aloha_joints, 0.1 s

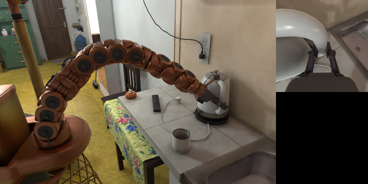R joints -7 16 1 19 104 -4 78, 867 25 1021, 81 -13 -57, -11 -99 6, 22. Torso joints 591. Camera 462 -745 1489, 1 90 -43, 100 -4 -6
[-0.127, 0.278, 0.018, 0.324, 1.821, -0.077, 1.364, 0.23, 0.591]

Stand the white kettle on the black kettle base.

[-0.117, 0.275, 0.019, 0.328, 1.821, -0.066, 1.389, 0.00, 0.591]
